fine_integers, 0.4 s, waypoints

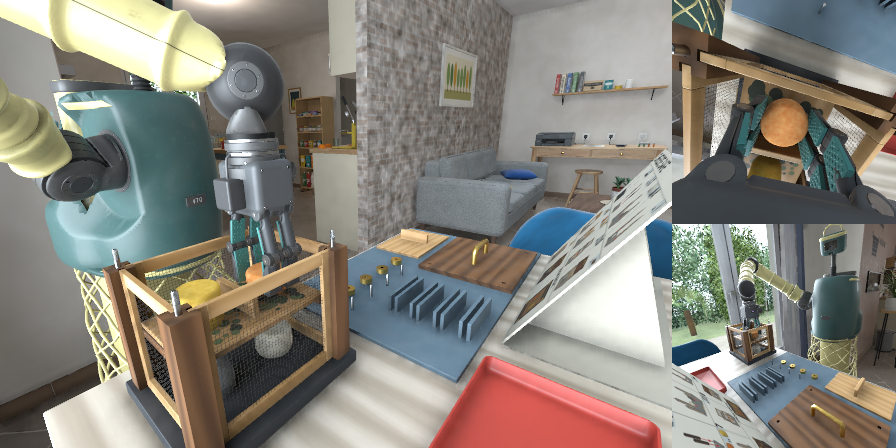R 684 -255 145, 1 -1 -100, 98 -18 1, 53. Base. Camera 970 -546 328, -49 82 -29, 86 50 -3
68363,-25541,14466,24025,20097,22,5266,0,0,0

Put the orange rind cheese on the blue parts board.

68135,-24237,22553,23996,20117,39,4884,2,10,1
